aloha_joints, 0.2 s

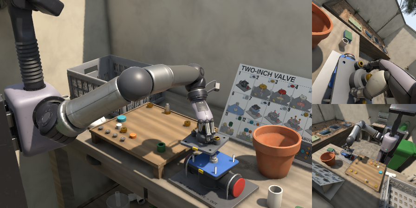R joints 138 43 34 90 99 101 -44, 481 -330 171, 0 1 -100, -33 -94 -1, 46, tips 13 9 105, 21 67 105, 5 68 105, -8 36 47. Torso joints 776. Base. Camera -179 -1133 768, 47 78 -42, 85 -53 -4
[2.403, 0.745, 0.601, 1.572, 1.730, 1.762, -0.767, 0.57, 0.013, 0.009, 0.105, 0.021, 0.067, 0.105, 0.005, 0.068, 0.105, -0.008, 0.036, 0.047, 0.776, 0.000, 0.000, 0.000]

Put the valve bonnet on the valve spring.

[2.382, 0.760, 0.575, 1.478, 1.741, 1.781, -0.753, 0.39, 0.017, 0.045, 0.095, 0.018, 0.047, 0.100, 0.005, 0.051, 0.100, -0.008, 0.036, 0.047, 0.776, 0.000, 0.000, 0.000]
